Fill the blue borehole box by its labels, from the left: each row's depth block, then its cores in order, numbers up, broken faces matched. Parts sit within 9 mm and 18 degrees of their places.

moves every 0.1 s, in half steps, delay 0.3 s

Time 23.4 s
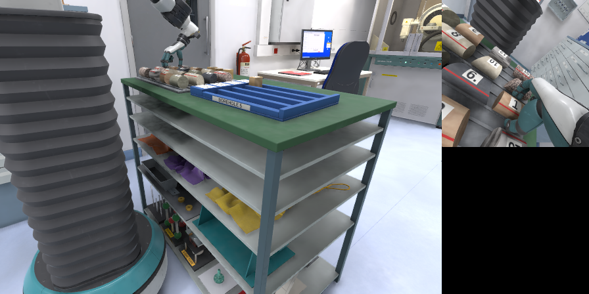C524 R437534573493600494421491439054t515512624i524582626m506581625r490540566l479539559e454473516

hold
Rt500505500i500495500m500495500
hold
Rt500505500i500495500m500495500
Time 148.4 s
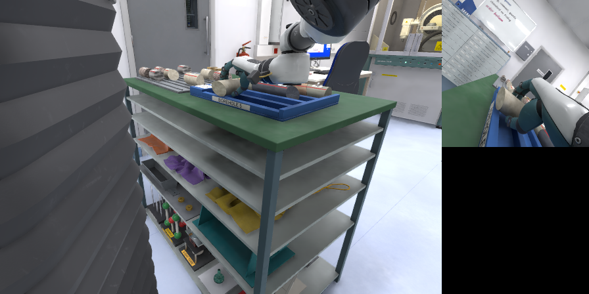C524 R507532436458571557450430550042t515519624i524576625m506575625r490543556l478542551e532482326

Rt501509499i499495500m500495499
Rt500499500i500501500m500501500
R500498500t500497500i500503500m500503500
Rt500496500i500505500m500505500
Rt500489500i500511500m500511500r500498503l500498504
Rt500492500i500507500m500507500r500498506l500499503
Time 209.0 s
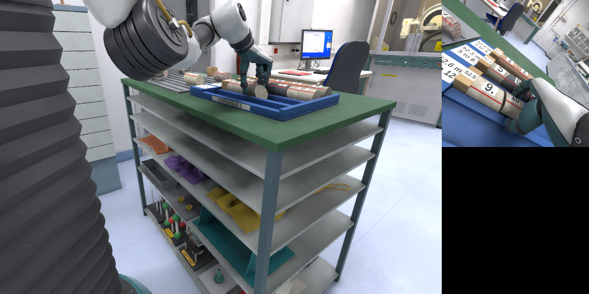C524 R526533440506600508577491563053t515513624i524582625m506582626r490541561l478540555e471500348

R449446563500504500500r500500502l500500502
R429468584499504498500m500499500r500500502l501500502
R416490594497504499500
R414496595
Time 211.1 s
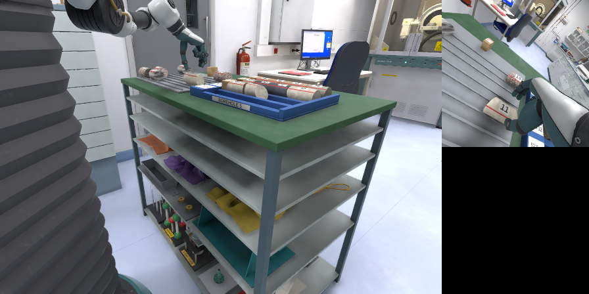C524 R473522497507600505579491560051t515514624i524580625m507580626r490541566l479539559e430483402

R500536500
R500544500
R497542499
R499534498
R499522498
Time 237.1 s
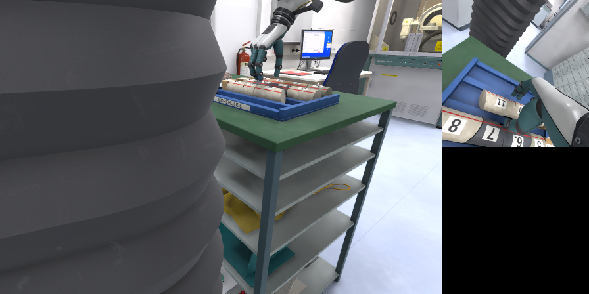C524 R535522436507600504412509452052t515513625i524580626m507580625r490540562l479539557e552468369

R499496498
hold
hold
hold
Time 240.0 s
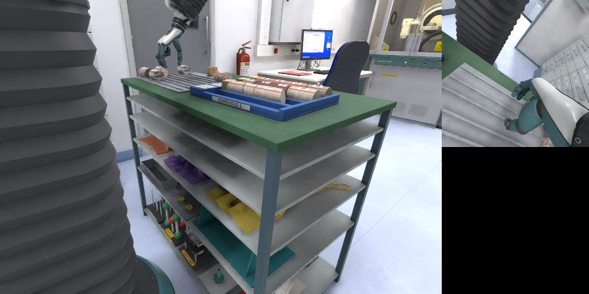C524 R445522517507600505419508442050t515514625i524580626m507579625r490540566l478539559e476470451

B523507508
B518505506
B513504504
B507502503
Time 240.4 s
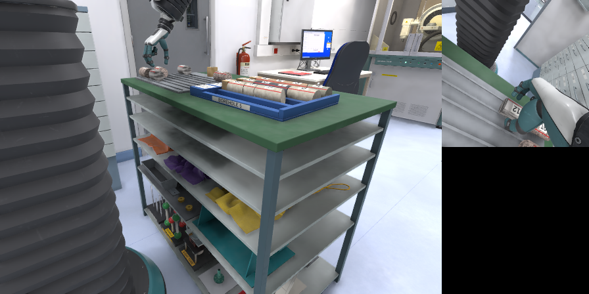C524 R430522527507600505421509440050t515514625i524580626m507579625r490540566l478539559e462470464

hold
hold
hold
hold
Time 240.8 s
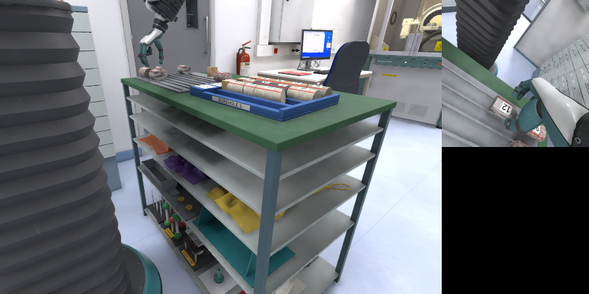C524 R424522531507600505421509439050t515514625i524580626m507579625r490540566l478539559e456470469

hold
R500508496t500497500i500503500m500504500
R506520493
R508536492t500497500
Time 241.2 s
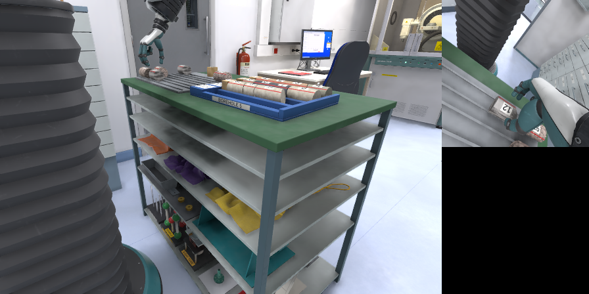C524 R425522531507600505421508439050t515514625i524580626m507579625r490540566l478539559e456470469

R506542493
R500542496
R498534496
R497522497
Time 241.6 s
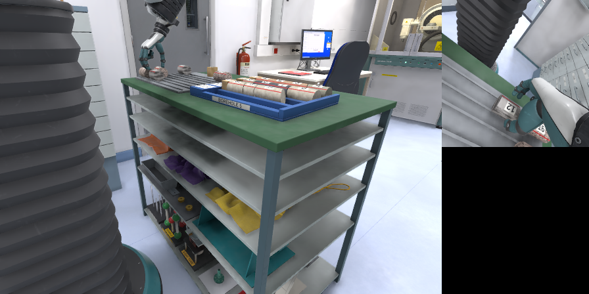C524 R426527530507600505421508439056t515511625i524582626m507583625r490540566l478539559e455471468

R498514496
hold
hold
hold
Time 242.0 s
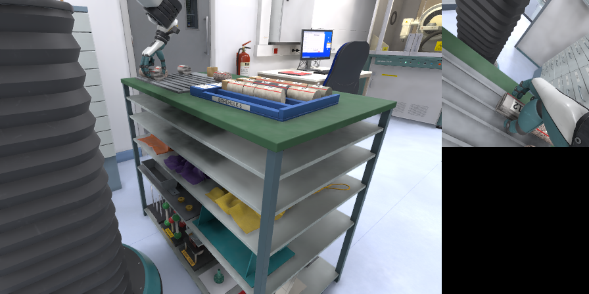C524 R426534530507600505421508439057t515511625i524582626m507583625r490540566l478539559e452475468

Rt500506500i500495500m500495500
hold
Ri500495500m500495500
Rt500504500i500494500m500495500
Rt500499500i500499500m500495500
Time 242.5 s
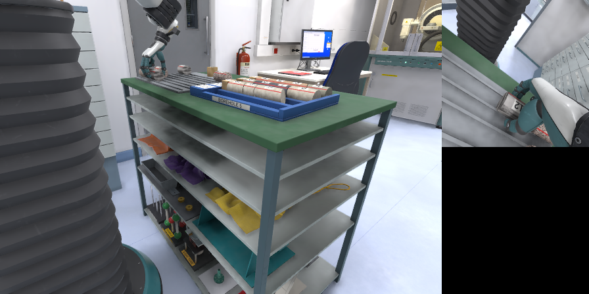C524 R426534530507600505421509439051t515514625i524580626m507581625r490540566l478539559e452475468

Rt500505499i499497499m500498499
Rt502520496i499491498m499493497r500500498l501500498
Rt503533492i498485497m499487496r500500497
R499494498t503535489i498483496m499484495r500500497l501500497
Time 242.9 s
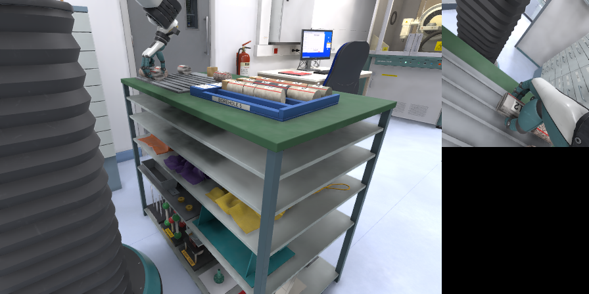C524 R426534530507600505421508439046t515515625i524577626m507576626r490540566l478539559e452475468

R498480496t503535489i498481496m500482495r500500497
R499462498r500500497l501500498
R507430497500498500500i499480496r500500497l500500498
R519406494500494500500r500500497l500500498
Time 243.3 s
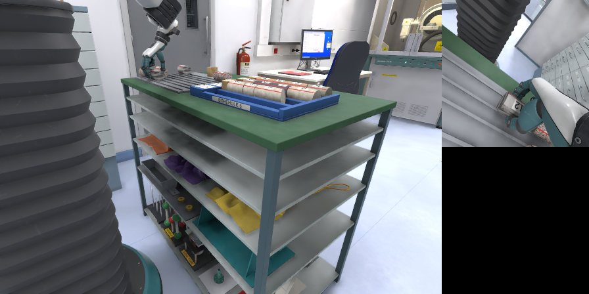C524 R426534530507600505421508439042t515519624i523576625m506576625r490540563l479539557e452475468

R550408485499478498500
R580430474499462498500r500501497l500501498
R593464467501446502500
R594488465502438504500
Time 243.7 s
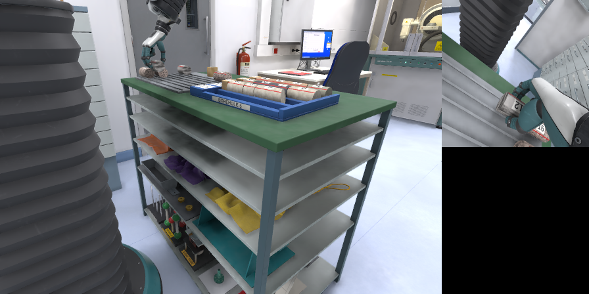C524 R428522530507600505423509437042t515519624i524576625m507576625r490540559l479539554e457469468

R600504464501442502500r500501499l500501499
R610508466500454500500
R605504471499466498500
R592500476499472498500r499501499l500501499
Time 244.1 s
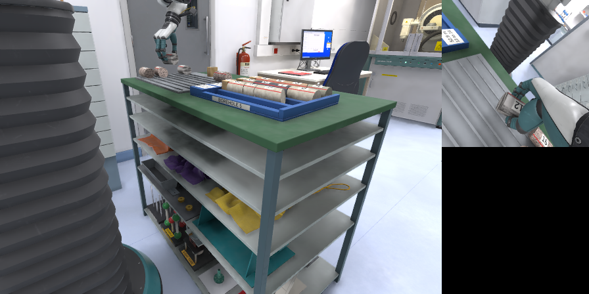C524 R446516524503600508450509414042t515519624i525576625m507576625r490541557l479540552e467457467

R566496483499480498500
R542494486499486498500
R518494490
hold
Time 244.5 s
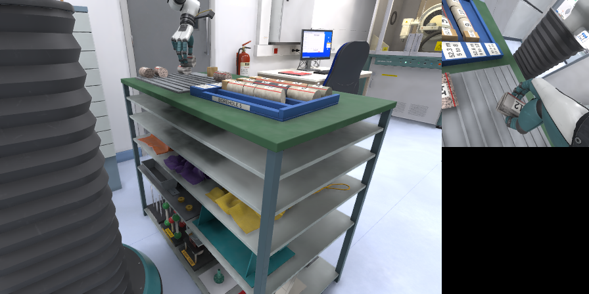C524 R465518520502600508471509405042t515519624i525576625m507576625r490542556l478542551e473448465

hold
hold
hold
hold
R499494494
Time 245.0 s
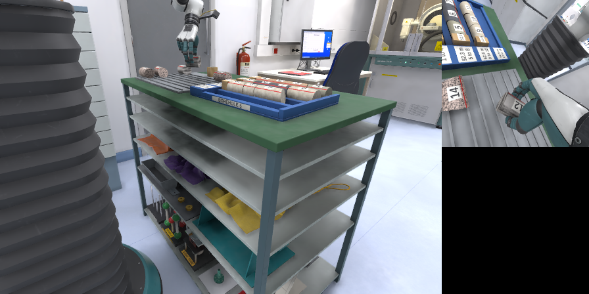C524 R469518519502600508475508404042t515519624i525576625m507576625r490542556l478542551e474445464

R499494492
hold
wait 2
Rt505535489r500501500 B500500499
B497499493
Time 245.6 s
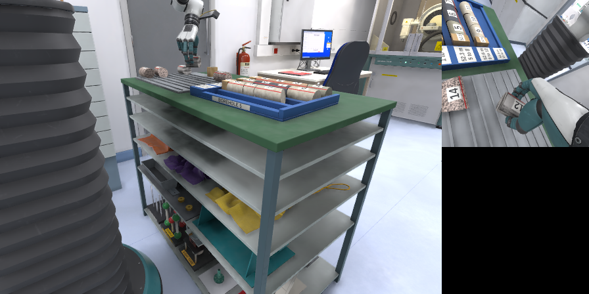C524 R469518519502600508475508404042t515519624i525576625m507576625r490542556l478542551e474443464

B492498481
B487496467
B482495454
B478493444
B474493435
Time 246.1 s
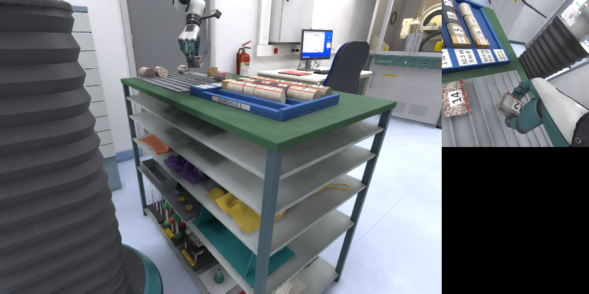C524 R473518516503600508473508404042t516518624i525576625m507576625r490543556l478542551e477443461

B471492428
B469492423
R495492493502500499500 B469492423
B470493424
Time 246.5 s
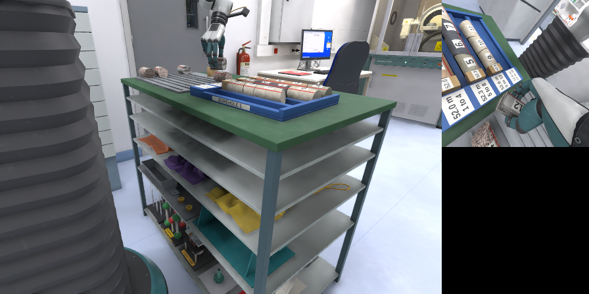C524 R500519493504600507458508410042t516518624i525576625m507576625r490543556l478542551e495443439

B472493428
B474493435
B478493443
B483495455
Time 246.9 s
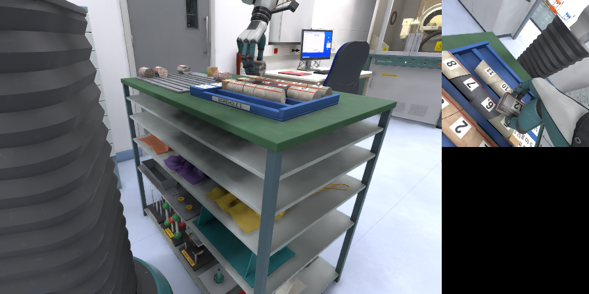C524 R531519453505600507439509421042t516518624i525576625m507576625r490543556l478542551e514443401

Rt502535488 B487496466
B492498481
hold
hold
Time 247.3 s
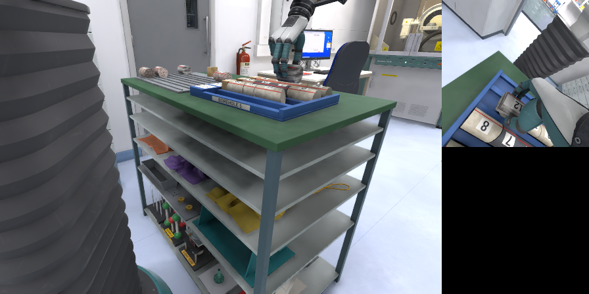C524 R548518419506600506426509433042t516518624i525576625m507576625r490543556l478542551e523443371

hold
hold
hold
hold
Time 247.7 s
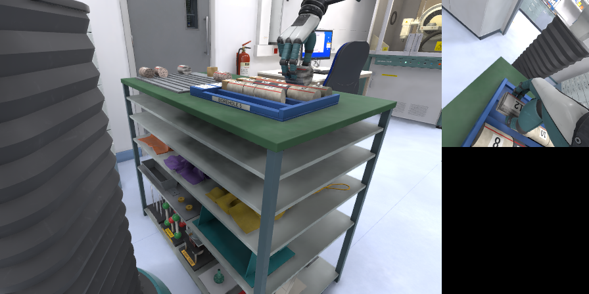C524 R551518412507600506424509436042t515519624i525576625m507576625r490543556l478542551e524443365

hold
hold
hold
R496502500
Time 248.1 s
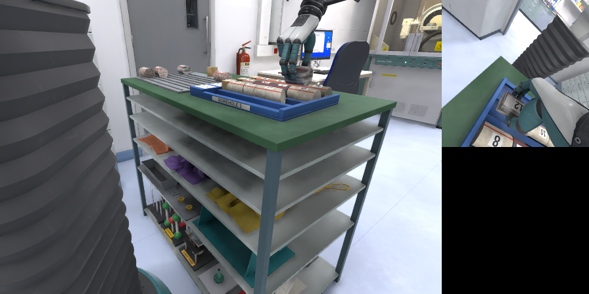C524 R551518412507600506424509435042t515519624i525576625m507576625r490543556l478542551e524443365

R494514501
R493534503
R494544502
R494550501501500502500
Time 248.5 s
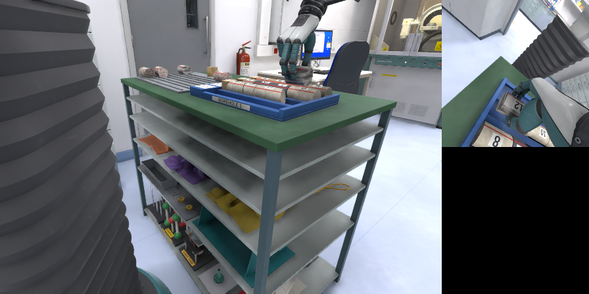C524 R551519412507600506424509435042t515519624i525576625m507576625r490543556l478542551e524444365

R494544501
R494536501
R494526501
R495516498
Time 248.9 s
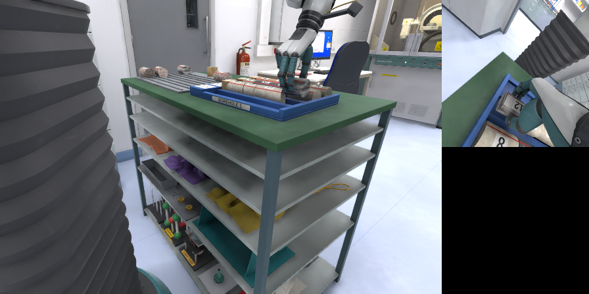C524 R550527413506600506424508436042t515519624i525576625m507576625r490543556l478542551e520457367

R495508498
hold
hold
hold
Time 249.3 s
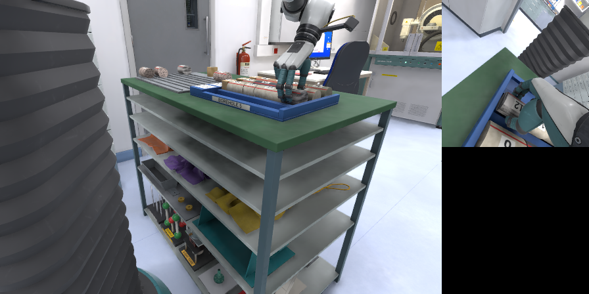C524 R550534413506600506424508435042t515519624i525576625m507576625r490543556l478542551e517464369

R496498500t502518496i499490498m499491497
Rt500501500i500500501m500499500
Rt500498500i500502500m500502500
Rt500497500i500505500m500505500
Rt500496500i500506500m500506500r500499502l500499501
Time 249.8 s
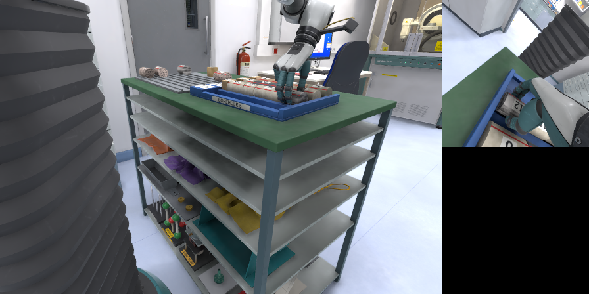C524 R550535413506600506424508435042t515518624i525576625m507576625r490543556l478542551e516464369

Rt500498500i499506500r500500504l501497503
Ri499506500m499503500r500499503l500499504
Rt500501500r500498506l500499503
R497490499i499503500r500498505l501499505
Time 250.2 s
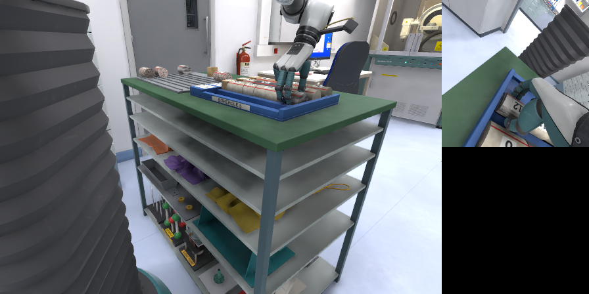C524 R550535413506600506424508435050t515513624i525578625m507580625r490543556l478542551e516465370

R497474497t500501500r500499505
R493450503500504500500t500501500i500499500m500498500r500500502l501500503
R479426513500512500500i500497500m500497500r500500502
R462420538498524501500i501496500r500500501l500500501
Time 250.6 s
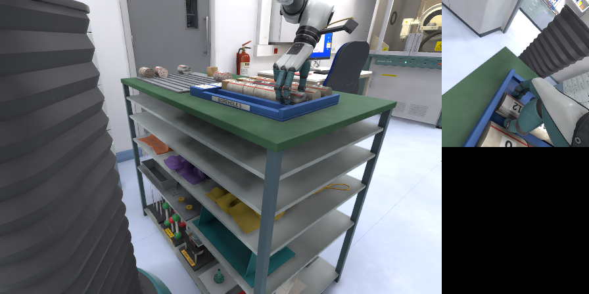C524 R550534413506600506424508435054t515513624i524583625m506582625r490540563l478539556e516464369

R442432564499540503500
R430454586499554503500i500499500
R430474597499566503500
R447490594499574503500
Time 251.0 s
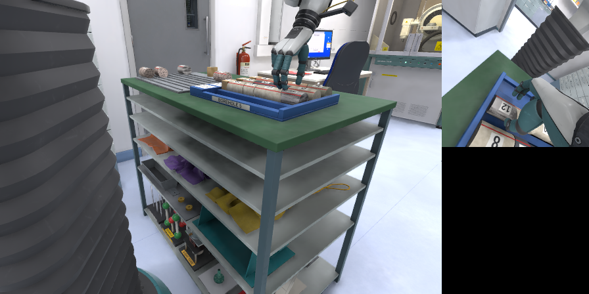C524 R547523416506600505420508441051t515514624i523580625m506580625r490540566l479539559e521454367

R469498585500582504500
R493502575502584504500
R507500567502584504500
R514498564501582502500
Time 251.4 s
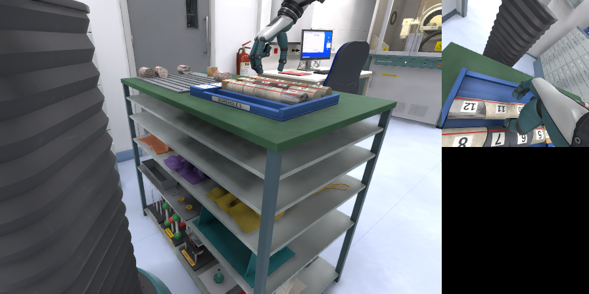C524 R535518434506600501403506478051t515514624i524579625m506580625r490540566l479539559e518459373

R513498566501582502500
R509500568503578501500
R500502565503570503500
R495502554503554503500
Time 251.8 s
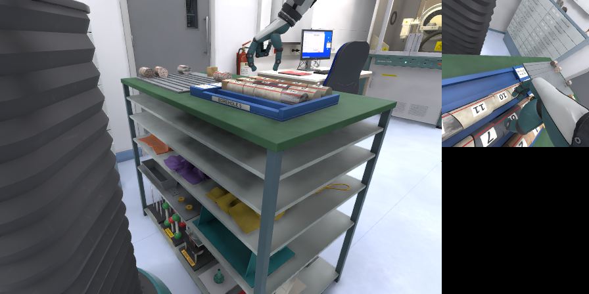C524 R535518448503600499405503532051t515514624i524579625m506580625r490540566l479539559e517461376

R491500541503538501500
R493500525504524498500
hold
hold
